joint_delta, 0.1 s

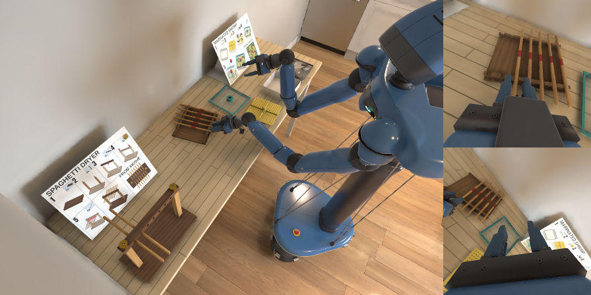R joints 6 34 131 0 -110 126, 611 -269 318, 81 -8 -57, 40 -63 66, 44. L joints -30 31 76 -27 -58 33, 723 -57 63, 82 -2 -57, -3 -100 0, 26. Torso joints 615. Base. Camera 468 904 1234, 12 -58 -81, -97 -25 4

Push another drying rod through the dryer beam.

L502495484499522505500 B500500500
